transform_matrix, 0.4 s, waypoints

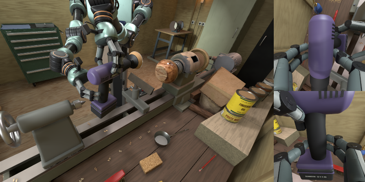R 748 139 1130, 42 88 -23, 91 -42 2, 35, tips 0 -31 145, 12 21 147, -12 21 147. L 731 171 1217, 49 22 -85, -42 -79 -45, 50, tips 0 36 146, 12 -32 146, -12 -30 147. Camera 1094 288 1413, -80 -4 -59, -11 99 8
right matrix: 0.077 0.905 0.418 0.748 0.220 -0.425 0.878 0.139 0.972 0.024 -0.232 1.130; gripper: 0.035; thumb: 0.000 -0.031 0.145; index: 0.012 0.021 0.147; middle: -0.012 0.021 0.147
left matrix: 0.764 -0.423 0.488 0.731 -0.575 -0.789 0.217 0.171 0.293 -0.447 -0.845 1.217; gripper: 0.050; thumb: 0.000 0.036 0.146; index: 0.012 -0.032 0.146; middle: -0.012 -0.030 0.147

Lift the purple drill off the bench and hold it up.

right matrix: 0.078 0.905 0.418 0.747 0.217 -0.425 0.879 0.140 0.973 0.022 -0.229 1.136; gripper: 0.021; thumb: 0.000 -0.001 0.134; index: 0.012 -0.002 0.138; middle: -0.012 -0.002 0.138
left matrix: 0.761 -0.428 0.488 0.730 -0.579 -0.788 0.211 0.170 0.294 -0.443 -0.847 1.217; gripper: 0.064; thumb: 0.000 0.042 0.145; index: 0.012 -0.040 0.146; middle: -0.012 -0.040 0.147
